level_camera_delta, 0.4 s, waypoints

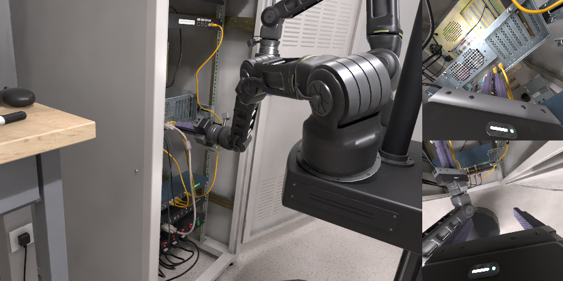R 204 223 1199, 0 100 0, 54 0 84, 110. L -90 378 1235, -84 4 54, 34 81 48, 7. Camera 1111, 3 33 95, 100 -8 0

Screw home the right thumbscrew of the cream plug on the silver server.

R500500500500500500500 L498502503476501515493
